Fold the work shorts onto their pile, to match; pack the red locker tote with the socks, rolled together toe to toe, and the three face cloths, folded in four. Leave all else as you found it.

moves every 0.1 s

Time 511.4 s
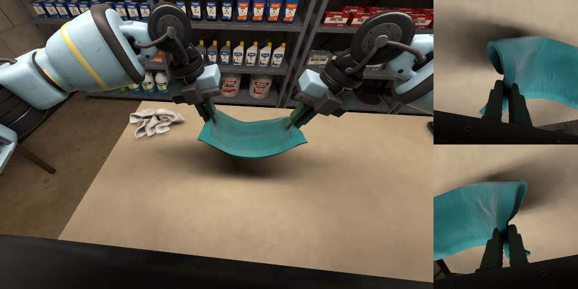C551 R549576326469595505594531484010e619541271 L498577333531595495594469485010e411541306 E506551

hold
hold
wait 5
B500499500
B500497500
B499496500
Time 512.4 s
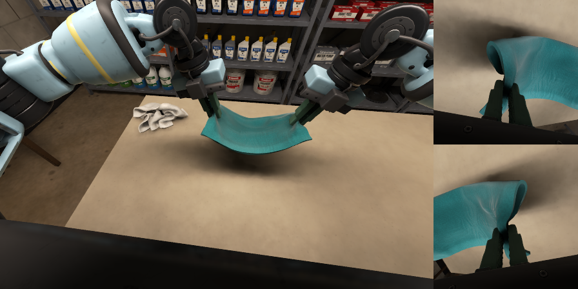C552 R550576325469595506593531482010e620540269 L499576333531595495594469484010e413541308 E507552

B499495500
L500500500 B499494500
B499492500
R500500500 B499491500
B499490500
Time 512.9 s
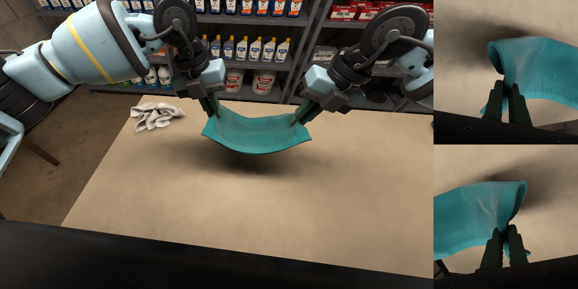C552 R550576325469595506593531482010e620540269 L499577333531595495594469484010e412541308 E507552

B499490500
B498488500
B498487500
B498486500
B498485500
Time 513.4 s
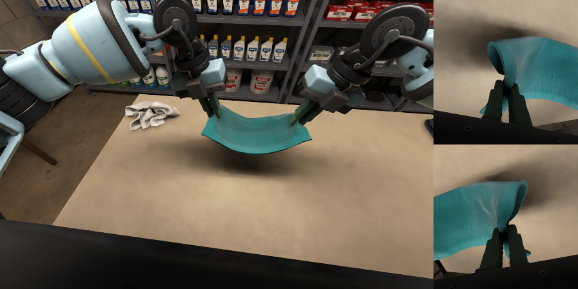C552 R550576325469595506593531482010e620540269 L499576333531595495594469484010e412541308 E507552

B498483500
B498482500
B498481500
B498480501
B497480501
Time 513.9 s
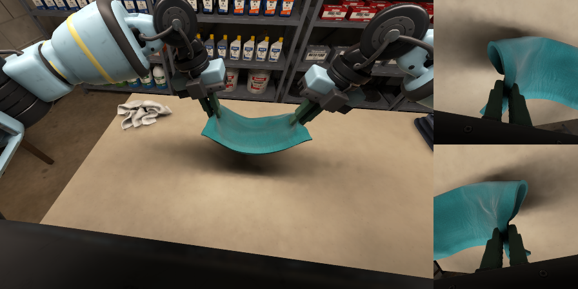C552 R550576325469595506593531482010e621540269 L499576333531595495594469484010e413541307 E507552

B497479500
B497477500
B497476500
B497475500
B497474500
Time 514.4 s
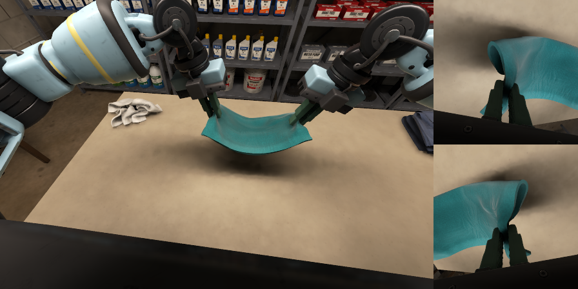C552 R550576325469595506593531482010e621540269 L499577333531595495594469484010e413541307 E507552

B497473500
B496473500
B496472500
B496471500
B496470500
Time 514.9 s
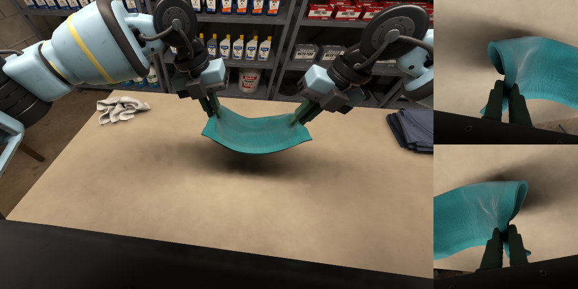C552 R550576325469595506593531482010e620540269 L499576333531595495594469484010e412541308 E507552

B496469501
B496468501
B496467500
B496467500
B496466500
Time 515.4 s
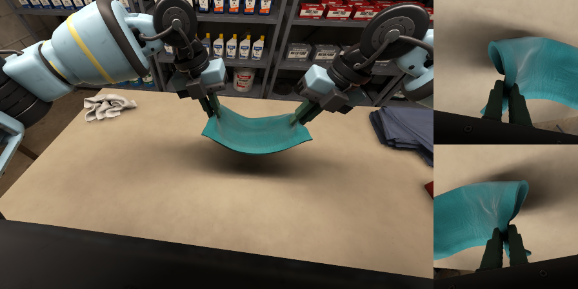C552 R550576325469595506593531482010e620540269 L499576333531595495594469484010e412541308 E507552

B496465500
B495465500
B495464500
B495463500
B495463501
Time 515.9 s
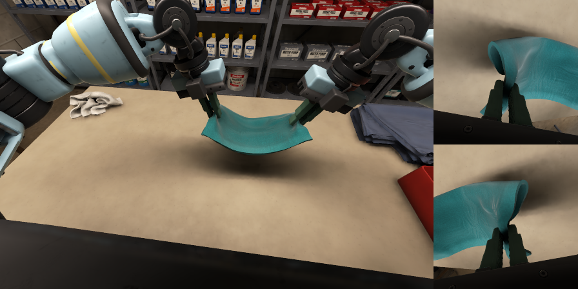C552 R550576325469595506593531482010e620540269 L499576333531595495594469484010e412541308 E507552

B495462501
B495462500
B495461500
B495461500
B495460500
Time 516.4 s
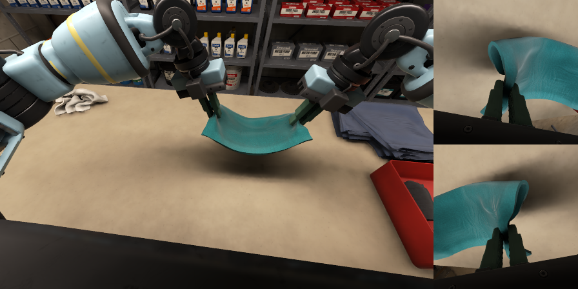C552 R550576325469595506593531482010e620540269 L499577333531595495594469484010e412541308 E507552

B495460500
B495460501
B495460501
B495459500
B495458500
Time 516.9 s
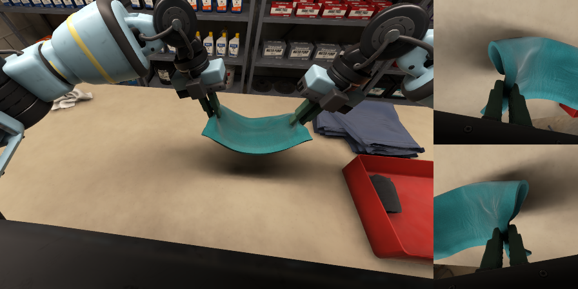C552 R550576325469595506593531482010e620540269 L499577333531595495594469484010e412541308 E507552

B495458500
B495458500
B494458500
B494458501
B495458501
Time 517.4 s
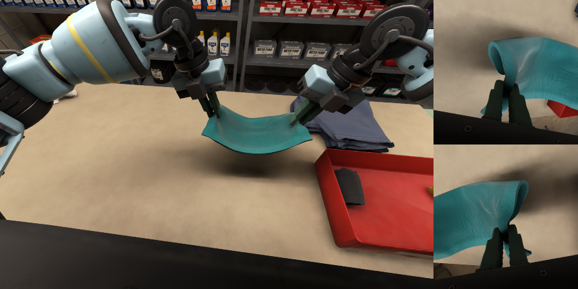C552 R550576325469595506593531482010e620540269 L499577333531595495594469484010e412541308 E507552

B495458500
B495458500
B494458500
B494458500
B494458500
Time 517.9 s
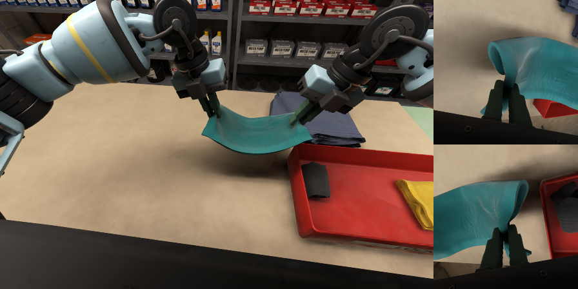C552 R550576325469595506593531482010e620540269 L499577333531595495594469484010e412541308 E507552

B495458500
B495458501
B495458501
B495458500
B495459500
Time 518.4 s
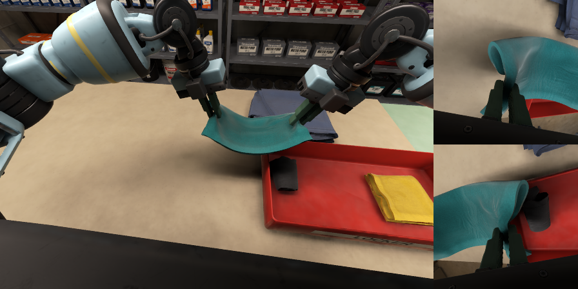C552 R550576325469595506593531482010e620540269 L499576333531595495594469484010e412541308 E507552

B495460500
B495460500
B494459500
B494460501
B495460501
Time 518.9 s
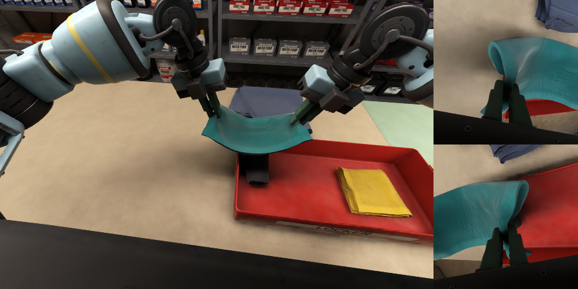C552 R550576325469595506593531482010e622540269 L499577333531595495594469484010e414541307 E507552

B495461500
B495461500
B495462500
B496462500
B496463500
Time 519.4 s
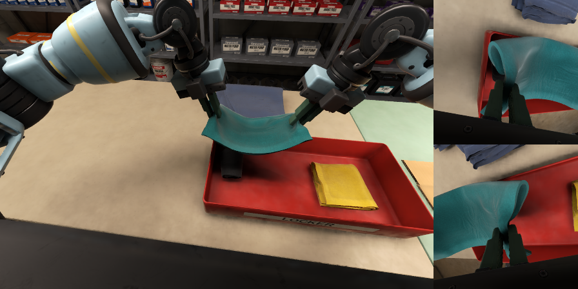C552 R550576325469595506593531482010e620540270 L499576333531595495594469484010e412541308 E507552

B495464500
B495464500
B495465500
B496465501
B496466501
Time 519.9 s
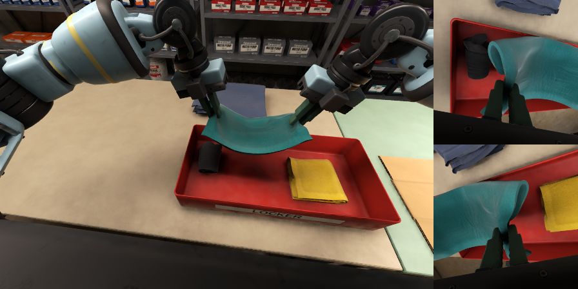C552 R550576325469595506593531482010e620540270 L499576333531595495594469484010e412541308 E507552

B496467500
B496468500
B496468500
B496469500
B496470500
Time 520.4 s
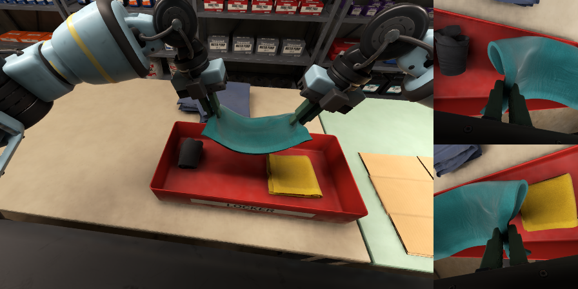C552 R550576325469595506593531482010e620540269 L499576333531595495594469484010e412541308 E507552

B496471500
B496472500
B496473500
B497473501
B497474501
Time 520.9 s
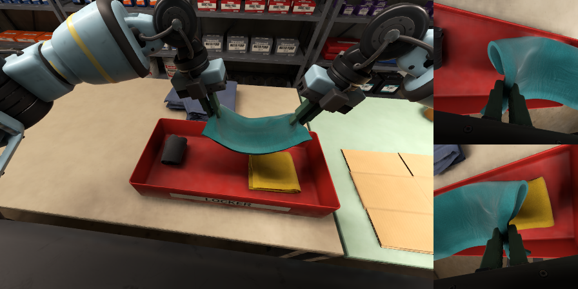C552 R550576325469595506593531482010e620540269 L499576333531595495594469484010e412541308 E507552

B497475500
B497477500
B497478500
B497478500
B497479500
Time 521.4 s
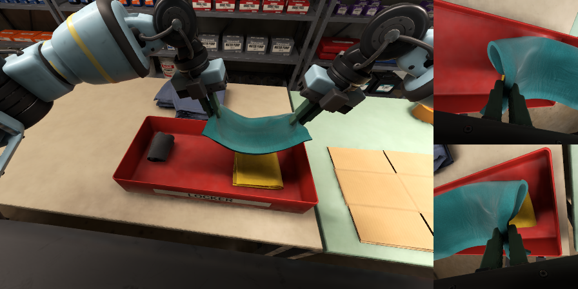C552 R550576325469595506593531482010e620540269 L499577333531595495594469484010e412541308 E507552

B498480500
B498482500
B498483500
B498484500
B498485500
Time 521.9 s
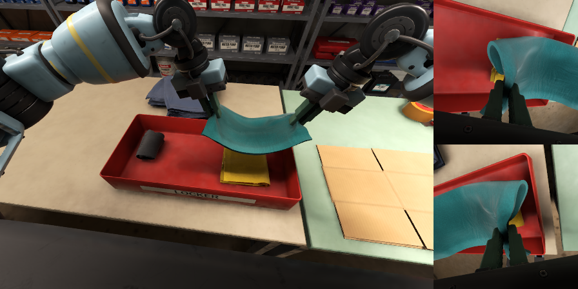C552 R550576325469595506593531482010e620540269 L499577333531595495594469484010e412541308 E507552

B498486500
B498487500
B498488500
B499489500
B499490500
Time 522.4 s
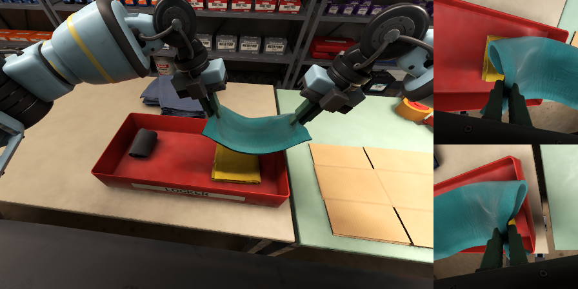C552 R550576325469595506593531482010e620540269 L499576333531595495594469484010e413541308 E507552

B499492501
B499493501
B499494500
B499495499
B500497500
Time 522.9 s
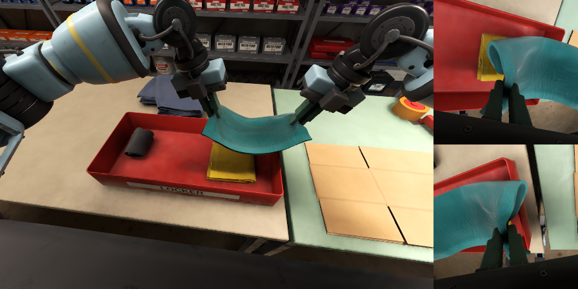C552 R550576325469595506593531482010e620540269 L499576333531595495594469484010e412541308 E507552

B500498500
hold
hold
hold
hold
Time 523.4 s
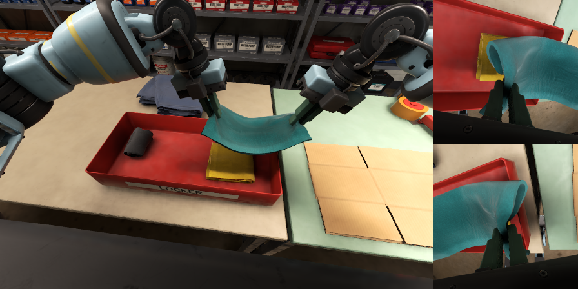C552 R550576325469595506593531482010e620540269 L499576333531595495594469484010e412541308 E507552

hold
R495500500 L495500500
R489500499 L489500499
R483501498 L482501499
R479501498 L477501499
R475502498 L473501499500500501500
